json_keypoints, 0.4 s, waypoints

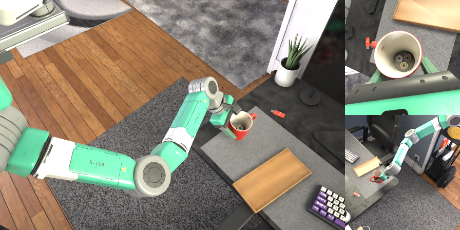R 632 -145 88, 38 -44 -81, -88 -45 -17, 76. Base. Camera 121 -469 947, 34 48 -81, 78 -62 -4
{"arm": {"points": [586.7, -91.7, 185.2, 674.7, -123.1, 95.9, 590.1, -166.2, 79.6]}, "base": [0.0, 0.0, 0.000]}

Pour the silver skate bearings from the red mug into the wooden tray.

{"arm": {"points": [590.0, -138.8, 204.1, 675.3, -176.8, 117.3, 595.7, -182.5, 84.5]}}
